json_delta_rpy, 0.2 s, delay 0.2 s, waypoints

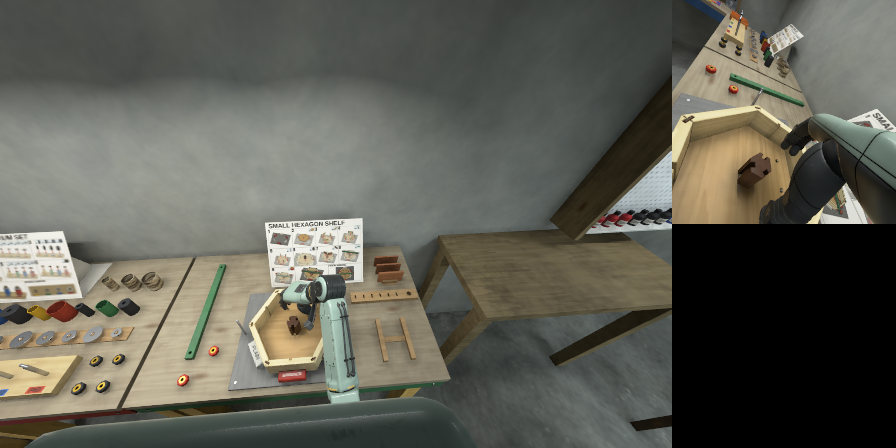R -69 480 132, 0 2 -100, -83 55 1, 90, tips 19 2 149, 30 112 150, 8 111 150, -13 48 80. Base. Head 86 42. Camera 35 83 902, 5 74 -67, 100 -7 0

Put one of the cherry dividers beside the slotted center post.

{"arm": {"position": {"x": 79.7, "y": 56.1, "z": 37.2}, "rotation": {"roll": 1.9, "pitch": -1.3, "yaw": -11.6}, "grip": 0.50, "thumb": {"thumb_x": 0.0, "thumb_y": 17.1, "thumb_z": 0.0}, "index": {"index_x": 0.0, "index_y": -17.9, "index_z": 0.0}, "middle": {"middle_x": 0.0, "middle_y": -18.2, "middle_z": 0.0}, "ring": {"ring_x": 0.0, "ring_y": 0.2, "ring_z": -0.7}}, "base": {"forward": 0.1, "left": 0.0, "turn_left": 0.0}, "head": {"pan": -0.8, "tilt": 0.0}}
